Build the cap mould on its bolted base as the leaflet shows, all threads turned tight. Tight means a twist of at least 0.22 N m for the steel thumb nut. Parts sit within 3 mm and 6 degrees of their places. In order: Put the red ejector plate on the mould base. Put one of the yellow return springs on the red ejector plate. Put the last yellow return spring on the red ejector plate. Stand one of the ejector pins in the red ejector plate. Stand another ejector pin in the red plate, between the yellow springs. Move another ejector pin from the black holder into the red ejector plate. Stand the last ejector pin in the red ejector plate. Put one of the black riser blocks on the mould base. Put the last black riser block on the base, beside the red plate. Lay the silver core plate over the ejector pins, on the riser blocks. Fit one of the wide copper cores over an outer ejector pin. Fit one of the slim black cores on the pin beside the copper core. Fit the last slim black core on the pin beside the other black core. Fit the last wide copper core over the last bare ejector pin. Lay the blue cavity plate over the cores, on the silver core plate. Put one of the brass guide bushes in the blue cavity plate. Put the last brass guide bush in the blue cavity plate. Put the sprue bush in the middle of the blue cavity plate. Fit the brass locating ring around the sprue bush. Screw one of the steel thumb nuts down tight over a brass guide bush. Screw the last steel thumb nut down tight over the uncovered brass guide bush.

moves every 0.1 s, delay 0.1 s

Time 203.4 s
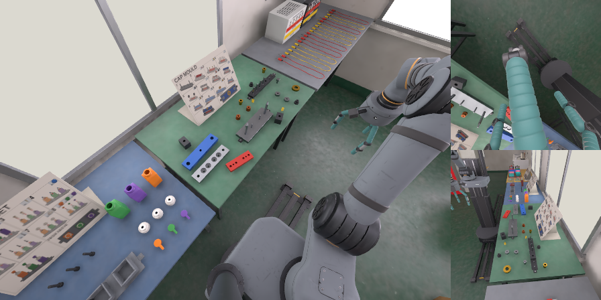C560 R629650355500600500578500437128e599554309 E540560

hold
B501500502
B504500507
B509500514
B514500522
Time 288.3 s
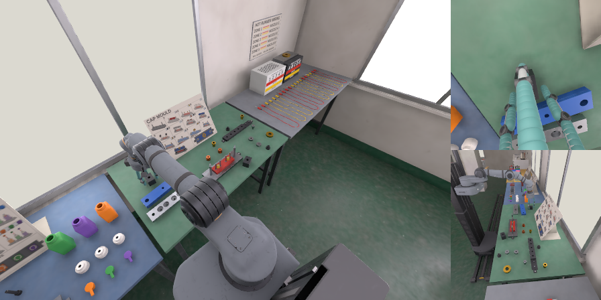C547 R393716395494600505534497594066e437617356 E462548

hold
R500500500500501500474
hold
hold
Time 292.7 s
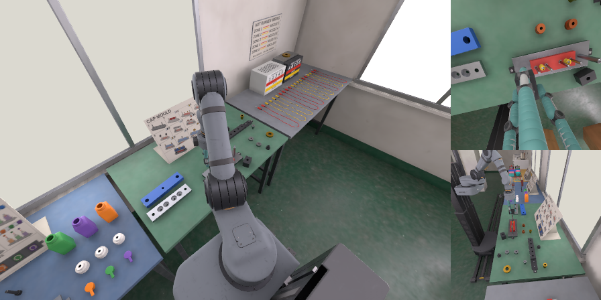C547 R481686405496600504523497597047e492563370 E462548

R499509500
R500509499
R500510500
R500513500
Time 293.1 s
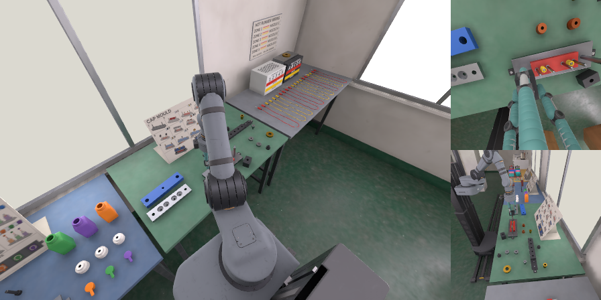C547 R481690405496600505523496597047e491566372 E462548

R501518499
R501521499
R501522499
R501521499
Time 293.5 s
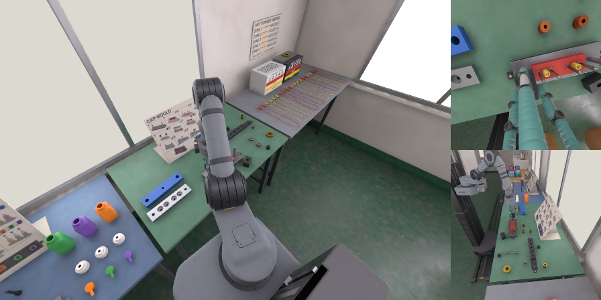C547 R481699405496600505523496597047e491571375 E462548

R501521499
R501521499
R501516499
R501510499
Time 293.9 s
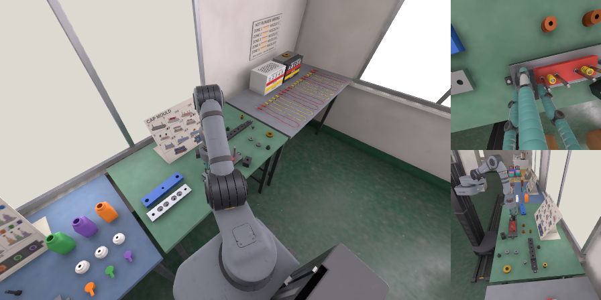C547 R481709405496600505523496597047e490579380 E462548

R501506499
R501504499
R501502499
hold
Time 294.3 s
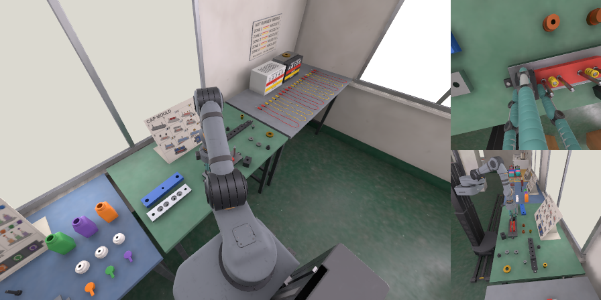C547 R481711405496600505523496597047e489582382 E462548

hold
R500499500
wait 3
R500500500500500500510
R501501499500500500509
R501502499
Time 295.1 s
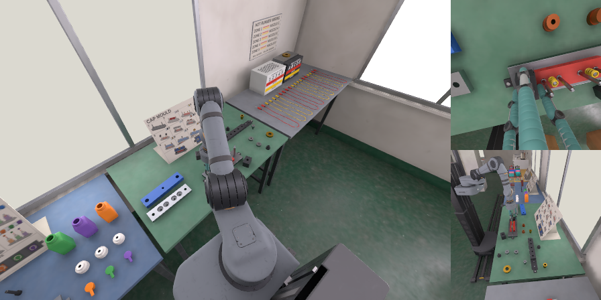C547 R481711405496600504523497597049e489582382 E462548

hold
R500499500
R500495500
R500489500
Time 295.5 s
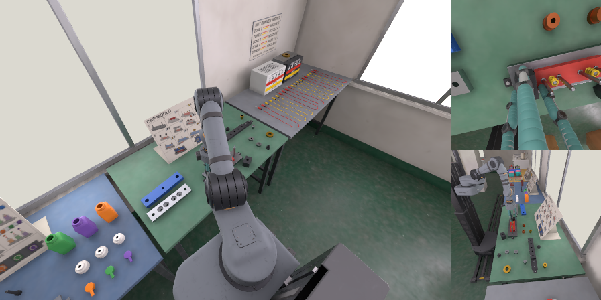C547 R481711405496600505523496597056e489582382 E462548

R500481500
R500471500
R499460500
R500455499
